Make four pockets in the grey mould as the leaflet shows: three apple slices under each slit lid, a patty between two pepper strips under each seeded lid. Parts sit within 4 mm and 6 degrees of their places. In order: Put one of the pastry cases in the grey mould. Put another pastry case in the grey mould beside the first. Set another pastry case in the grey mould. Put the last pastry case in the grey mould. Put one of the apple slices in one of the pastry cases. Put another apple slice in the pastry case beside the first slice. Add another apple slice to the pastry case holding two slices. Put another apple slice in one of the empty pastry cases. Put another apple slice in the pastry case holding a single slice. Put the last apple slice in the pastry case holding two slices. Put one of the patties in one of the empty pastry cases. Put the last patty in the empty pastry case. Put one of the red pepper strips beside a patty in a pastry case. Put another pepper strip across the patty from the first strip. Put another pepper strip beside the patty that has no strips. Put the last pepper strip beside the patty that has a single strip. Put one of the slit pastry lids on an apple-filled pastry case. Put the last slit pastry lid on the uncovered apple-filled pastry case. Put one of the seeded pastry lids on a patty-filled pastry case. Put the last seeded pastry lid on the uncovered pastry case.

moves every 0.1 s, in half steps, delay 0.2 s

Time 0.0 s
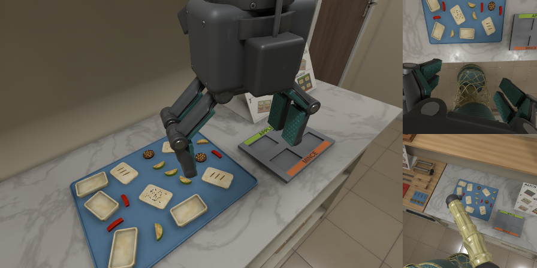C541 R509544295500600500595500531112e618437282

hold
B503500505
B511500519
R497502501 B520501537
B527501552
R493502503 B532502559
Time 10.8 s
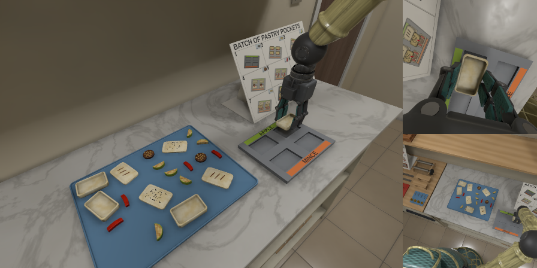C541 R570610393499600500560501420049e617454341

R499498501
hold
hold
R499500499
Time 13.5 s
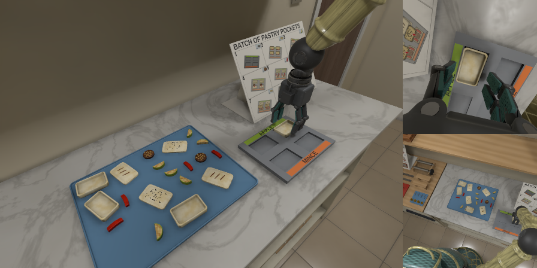C541 R567611390499600500559501420068e613454340

R402498413e414484462
R401500412500502500500e417488459
R401500412
R402500413499502501500
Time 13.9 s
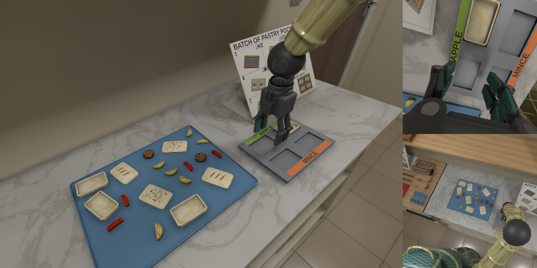C541 R548609373500600500558500419068e596449331

R401498415
R401500415499502501500e427500456
R401500415499504501500e431502454
R402500413e431504451
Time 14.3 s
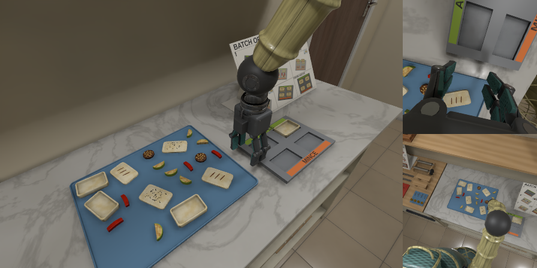C541 R526609355501600501557500418068e577447320

R401498412e433506447
R402500413499502501500e434510449
R405504419e436514450
R420512432e444516459
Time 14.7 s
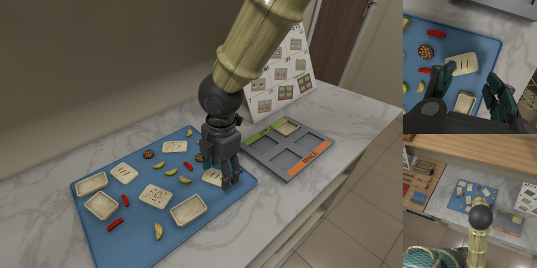C541 R505609336501600501556500417068e561448308

R440518449e456518475
R466516469499502501500
R485506489
hold
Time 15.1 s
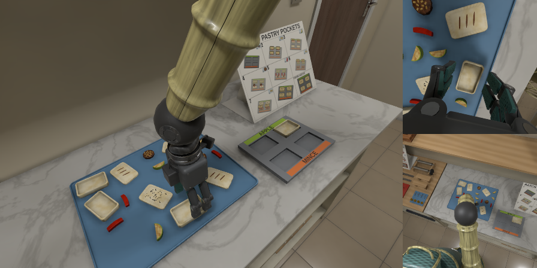C541 R488611321501600501555500416068e548451299

hold
hold
R500516500
R501530499
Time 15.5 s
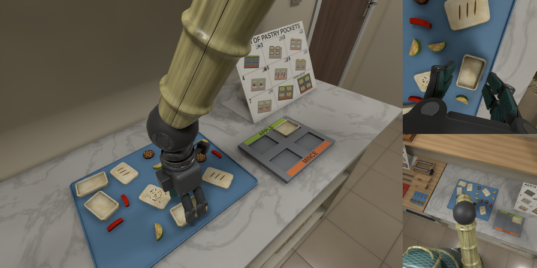C541 R486612320500600500554500416068e546452298

R501530499
R501522499
R500512500501502501500e495508510
R500506500e502506514
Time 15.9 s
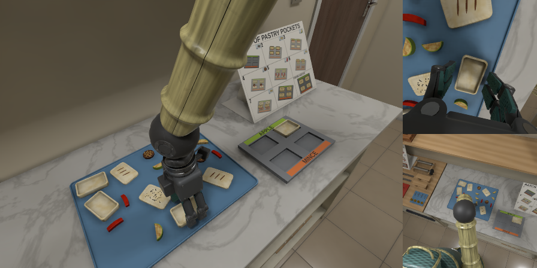C541 R486617320500600500554500416068e543455299

R500504500e502502509
Re500502503
hold
hold
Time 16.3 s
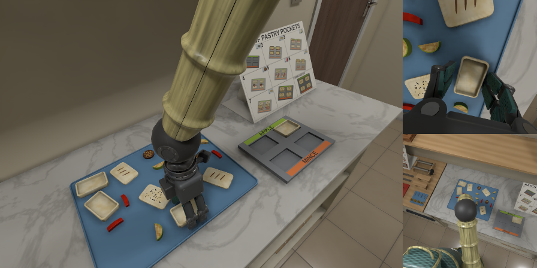C541 R487619320500600501554501416068e543456301

R500498500500500500484
hold
hold
hold
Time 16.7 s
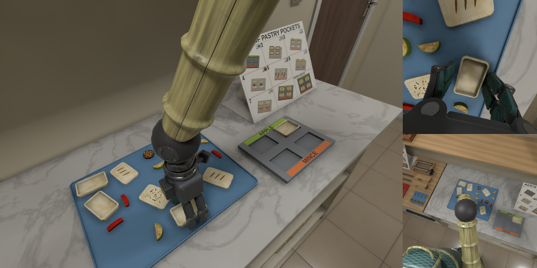C541 R487619320500600501554501416068e543456301

hold
hold
R500502500500500500494
hold
hold
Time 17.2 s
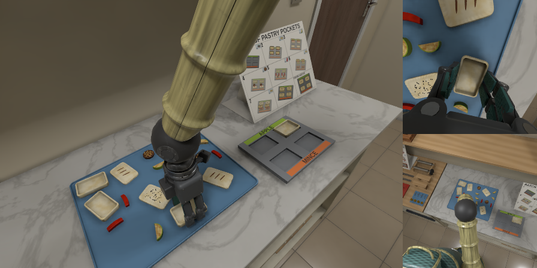C541 R486619320500600501554501416053e543456301

hold
hold
hold
R501478499
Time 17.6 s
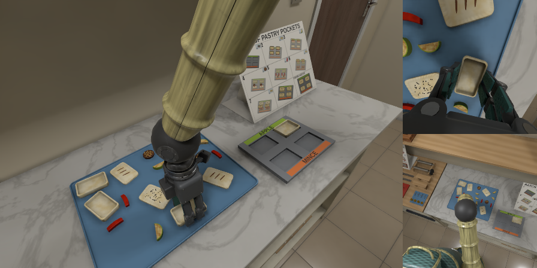C541 R486619320500600501554501416049e543456301

R504458502
R518448516500498500500
R535452533
R557468554
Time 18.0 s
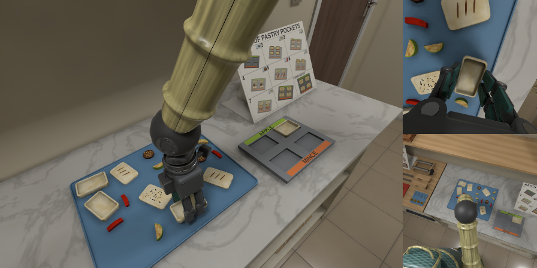C541 R487613320500600501554501416048e546453300

R575480570500498500500
R581492577500496500500e568490557
R581498577
R581500577499498499500
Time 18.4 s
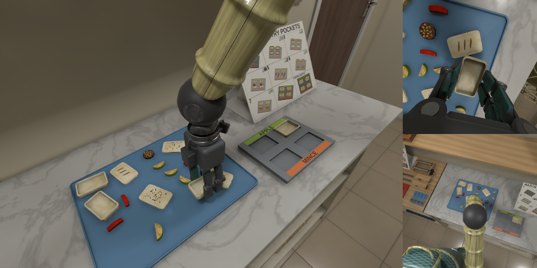C541 R501607333499600500555501417048e558447305

R580500576
R581500575501498499500e563500545
R583500576501496499500e567502544
R581500577e567504541
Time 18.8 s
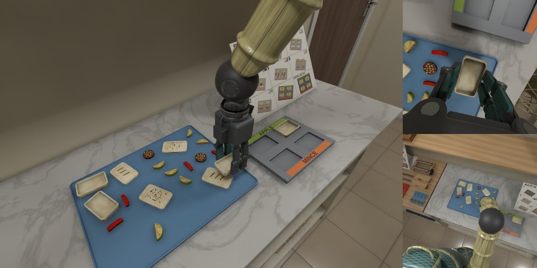C541 R518607349499600499556500417048e573447318

R580500576501498499500e566506540
R577506573501498499500
R572514567501498499500
R554522551501498499500
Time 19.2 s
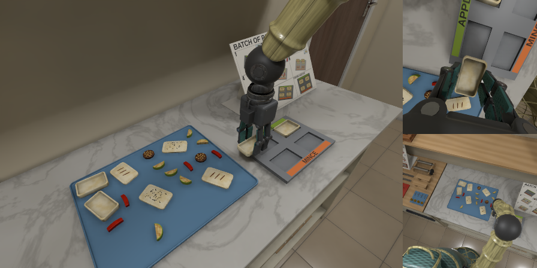C541 R536607366499600500558500419048e589448328

R532524533
R513516515
R503504503
hold
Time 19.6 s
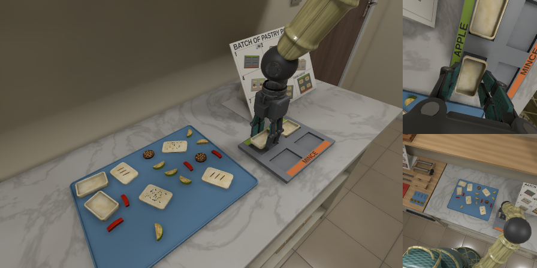C541 R546612375500600500559500419048e596451335

hold
R500514500
R500528500500498500500e491518517
R499528499e491518517
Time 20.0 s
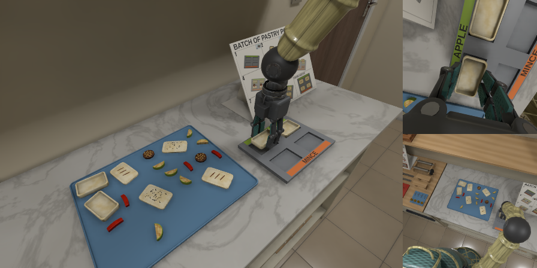C541 R546612375500600500559500419048e596452335

R500518500
hold
R500502497
hold
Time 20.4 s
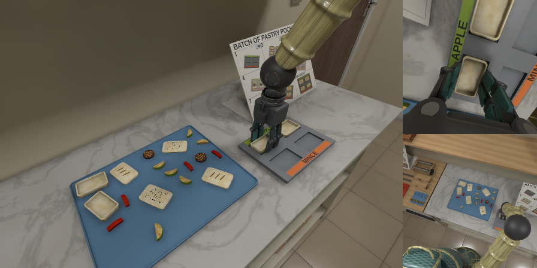C541 R547617375500600500560500420048e594455338

R500500500
R500498500500500500520
hold
R499500499
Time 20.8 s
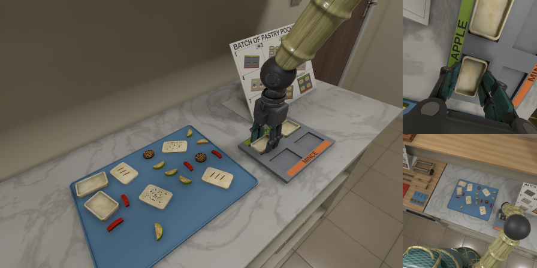C541 R547617375500600500560500420048e593455338

hold
R500498500
R500484500
R494470497500498500500
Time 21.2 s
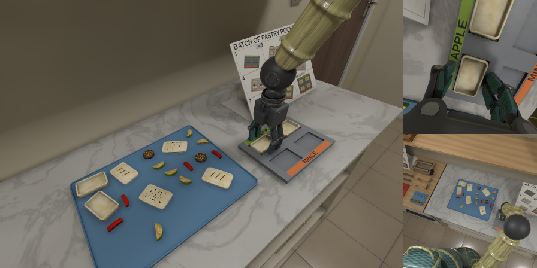C541 R546617375500600500560500420068e593455338

R472462487500488500500
R445464475500474500500e496488484
R415476463500462500500e476500492
R399488457500454500500e460510498
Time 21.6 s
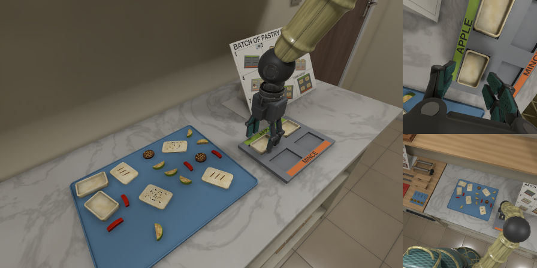C541 R542611374500600500565500424068e595452335

R392496455500450500500e452516503
R389500452500450500500e450522505
R390500451500450500500e450526508
R392500452501450501500e450526508
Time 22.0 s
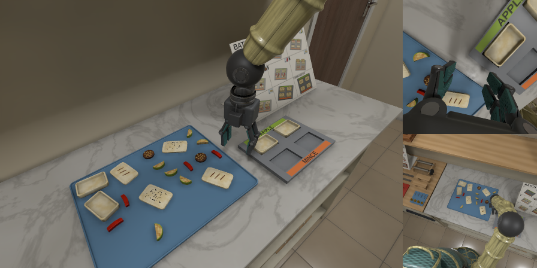C541 R521609364500600500587500451068e587453334

R390498454500448503500
R390500454499448501500
R392500452499450501500
R392500452501450501500e444540507
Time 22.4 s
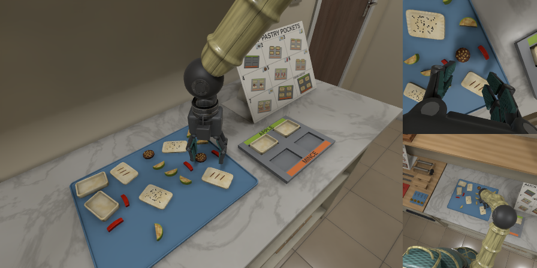C541 R497609354500600500599500487068e575459335

R390500454501450501500
R390500454499450501500
R392500452499450501500e440548503
R392500452501450501500e439550499
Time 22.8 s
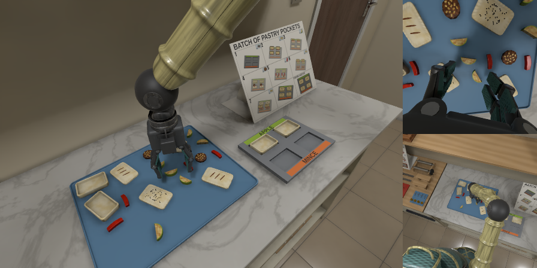C541 R473609344501600500597499525068e562468336

R392500452501450501500e436554496
R392500452500450503500e435556491
R395504455500450503500e435558488
R403508459501452501500e437560487
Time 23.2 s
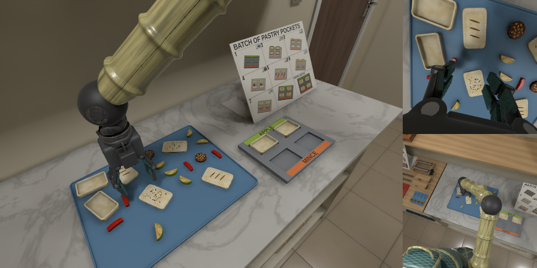C541 R450609334501600500580499559068e549479336

R425514468500464500500
R450518478499478501500
R476512489500488503500
R494504497
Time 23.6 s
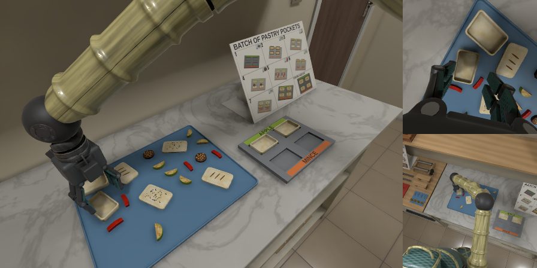C541 R431611326501600500558500581068e535491333

hold
hold
hold
R500500500
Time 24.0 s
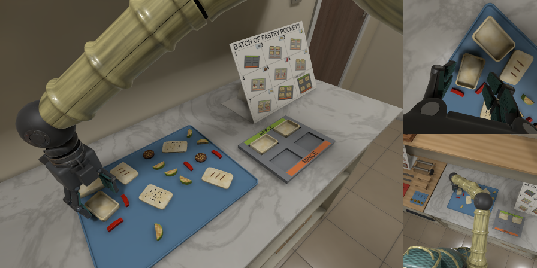C541 R429612325500600500555500583068e533494333

R499508499500502500493
R497524500
R497532500
R497526500
R499516499
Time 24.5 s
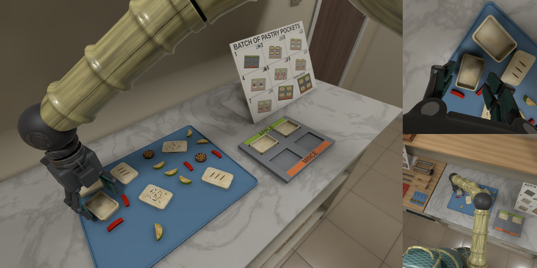C541 R429614325500600500556500583068e532495332

R500510497
R501506499
hold
hold
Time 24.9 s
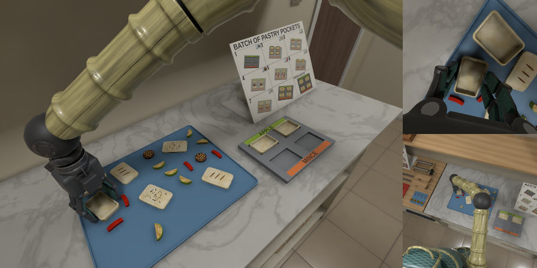C541 R428619325500600500556500583061e531497332

R500500500
hold
R500500500500500500491
hold
hold
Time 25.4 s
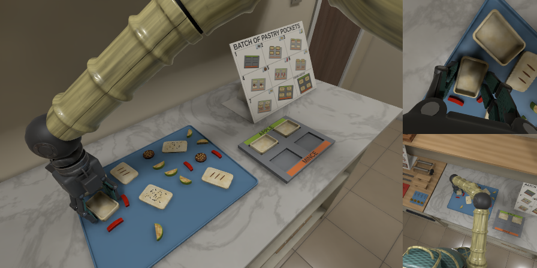C541 R428619325500600500556500583061e531497332

hold
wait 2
R499500499500500500494
hold
hold
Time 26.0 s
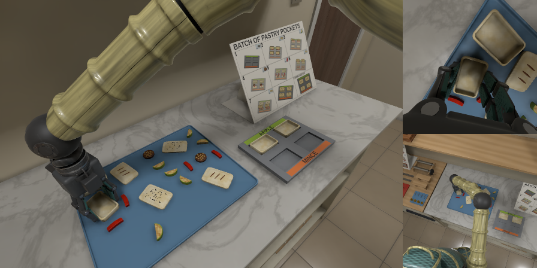C541 R428619325500600500556500583053e531497332

hold
hold
R500502500500500500490
hold
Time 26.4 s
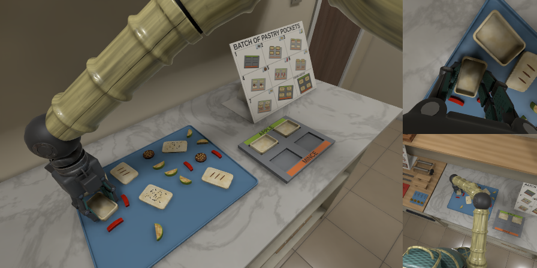C541 R428619325500600500556500583049e530497332

R500502500500500500505
hold
R500500500
hold
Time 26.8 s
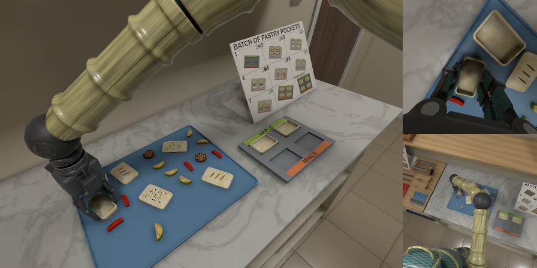C541 R428619325500600500556500583048e530497332

hold
hold
hold
hold
R501500499500500500497
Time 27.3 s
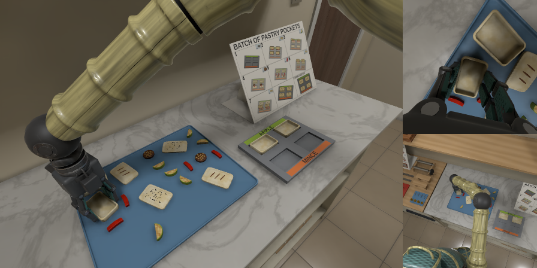C541 R428619325500600500556500583052e530497332

hold
hold
R500500500
hold
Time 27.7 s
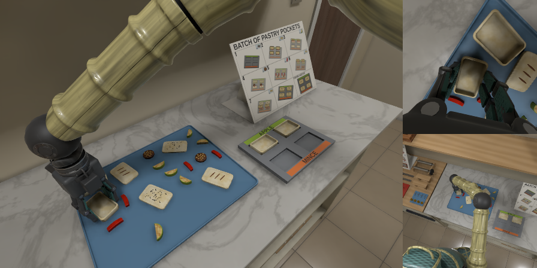C541 R428619325500600500556500583051e531497332

hold
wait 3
R500478500e508490503
R504458502500498500500e517478504
R527446508500492500500e535462512
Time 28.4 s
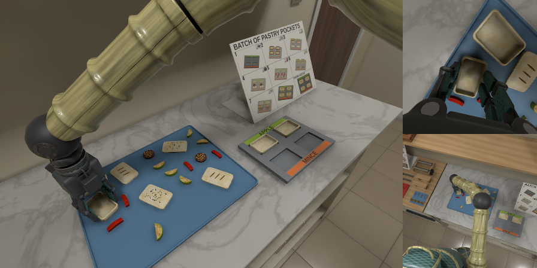C541 R428619325500600500556500583050e531497332

R556448517500486500500e555454525
R588460531500480500500e577452540
R610478538500476500500e594456550
R621492541500474500500e599464553
